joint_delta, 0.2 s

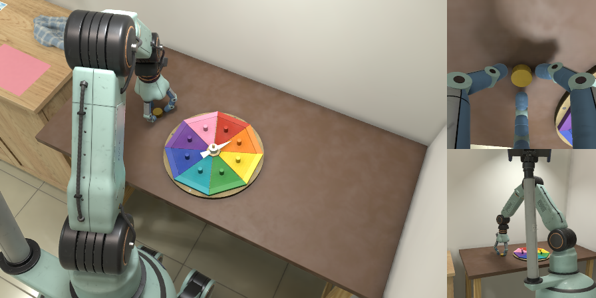R joints -22 24 108 -6 39 137, 414 178 24, 0 0 -100, -36 -93 0, 41, tips 0 -29 147, 24 14 147, -25 14 146. Torso joints 187. Base. Camera -188 -351 1025, 48 24 -84, 45 -89 0

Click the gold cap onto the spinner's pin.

R501506502499491500489t500506500i495497500m504498500 B500500500
